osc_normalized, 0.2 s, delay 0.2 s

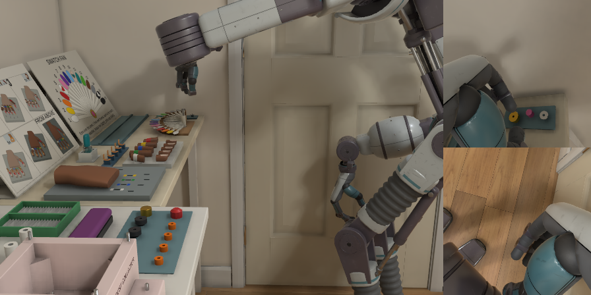R 166 -155 446, -62 -13 -77, 75 17 -63, 37, tips 21 29 153, 30 87 155, 6 87 154. L 761 68 878, 3 -1 -100, -86 50 -3, 13, tips 24 -34 133, 26 -82 136, 9 -55 92. Base. Camera -383 1488 1204, 55 -79 -28, -82 -57 -2

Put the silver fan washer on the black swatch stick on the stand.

[0.000, 0.000, 0.000, 0.000, 0.000, 0.000, 0.38, 0.000, 0.000, 0.000, 0.000, 0.000, 0.000, 0.000, 0.000, 0.000, 0.024, -0.048, -0.063, 0.007, 0.011, 0.217, 0.78, 0.000, 0.000, 0.000, 0.000, 0.000, 0.000, 0.000, 0.000, 0.000, 0.000, 0.000, 0.000]
